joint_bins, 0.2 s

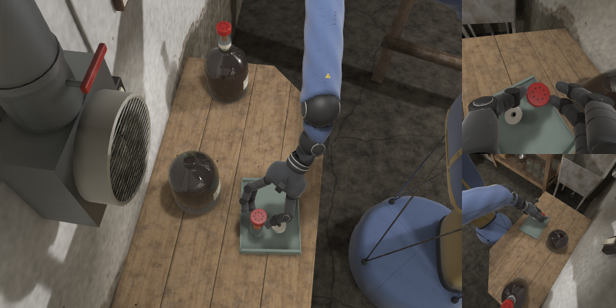R joints 111 6 -118 117 -35 -27 -144, 671 276 927, 42 51 -75, 88 -45 18, 47, tips 0 -34 178, 15 41 178, -15 30 179. Torso joints 641. Base. Camera 613 745 2057, 14 -49 -86, -98 -20 -4

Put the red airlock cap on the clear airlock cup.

126 125 126 125 130 127 127 53 128 128 128 128 128 128 128 128 128 128 128 128 128
